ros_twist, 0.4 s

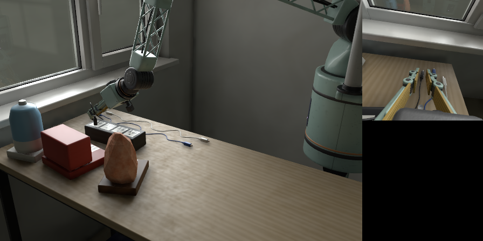R 953 418 41, 80 -2 -61, -2 -100 1, 25. Base. Camera -178 1412 643, 51 -76 -40, -83 -56 1

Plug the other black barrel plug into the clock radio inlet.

twist: {linear: {x: 0.002, y: 0.000, z: -0.034}, angular: {x: 0.01, y: 0.00, z: 0.03}}
gripper: {position: 0.025}
cmd_vel: {linear: {x: 0.000, y: 0.000}, angular: {z: 0.000}}
